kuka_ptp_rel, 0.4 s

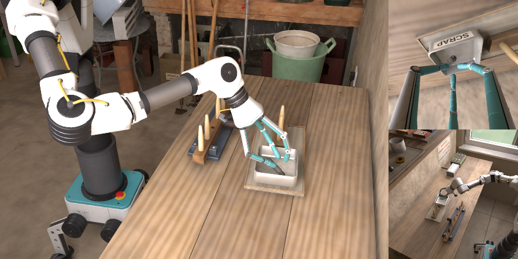R joints 48 47 -61 104 34 -71 12, 705 -267 69, 55 -2 -83, 63 66 40, 26, tips 0 -19 199, 17 10 200, -17 10 200. Torso joints 366. Base. Camera 675 -1100 735, -19 80 -57, 98 21 -4

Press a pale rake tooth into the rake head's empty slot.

GRIP(34.6)
